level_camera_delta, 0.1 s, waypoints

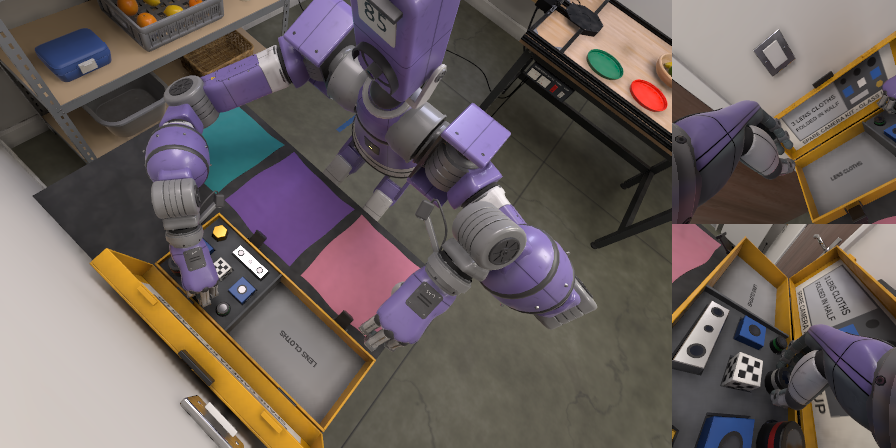R -127 788 188, -15 98 -15, 50 -6 -87, 28, tips 15 22 124, 23 66 125, 6 65 125, -10 44 55. L 182 545 85, -9 99 -11, 65 14 74, 14, tips 15 -32 124, 24 -61 126, 7 -61 125, -9 -40 66. Base. Camera 1663, 19 89 41, 98 -21 0

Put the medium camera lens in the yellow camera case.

R500500500500500500506t500496500i500506500m500506500r500500501 L500500500500500500501t500500501i500500500m500501500r500500500 B500500500
